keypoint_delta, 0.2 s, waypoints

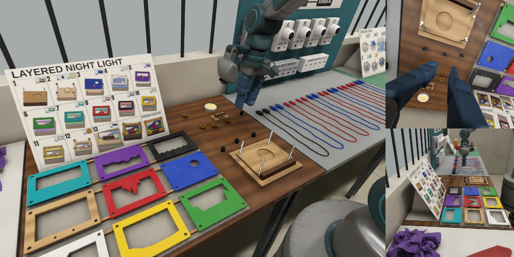R 174 342 623, -9 99 -6, -86 -11 -49, 28. Base. Camera 503, 3 59 81, 100 -5 0

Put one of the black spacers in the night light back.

R500520500 B500500500
